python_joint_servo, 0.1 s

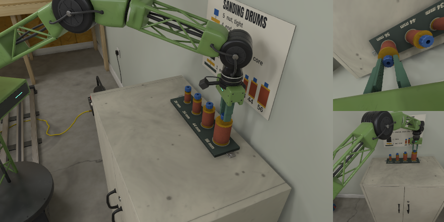R joints 4 57 48 0 74 -25, 1120 -75 110, 0 0 -100, -36 93 0, 25. Torso joints 618. Base. Camera 1049 -810 656, -13 80 -59, 98 17 1
arm.servo_j([0.071, 1.003, 0.841, 0.002, 1.297, -0.439])
arm.gripper.move(0.025)
torso.move(0.618)
base.move(0.000, 0.000, 0.000)

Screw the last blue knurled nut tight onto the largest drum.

arm.servo_j([0.071, 1.002, 0.847, 0.001, 1.291, -0.090])
arm.gripper.move(0.015)
